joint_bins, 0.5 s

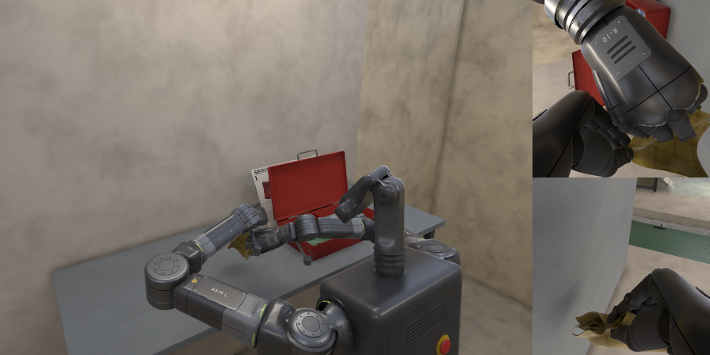R joints 84 30 -74 110 39 -51 -23, 576 21 122, 85 1 -52, -1 100 -1, 0, tips 11 37 125, 23 47 125, 3 52 127, -13 47 122, -28 49 110. L joints 109 37 -90 105 58 -40 -21, 604 27 205, 85 2 -53, -2 100 0, 0, tips 13 -36 125, 17 -51 125, 2 -48 125, -12 -47 122, -28 -49 109. Torso joints 207. Base. Camera -371 593 782, 78 -52 -34, -56 -83 -1

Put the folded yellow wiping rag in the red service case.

146 123 134 112 204 107 118 0 128 128 128 128 128 128 128 128 128 128 128 128 128 128 128 134 115 131 90 219 107 81 0 128 128 128 128 128 128 128 128 128 128 128 128 128 128 128 128 128 128 128
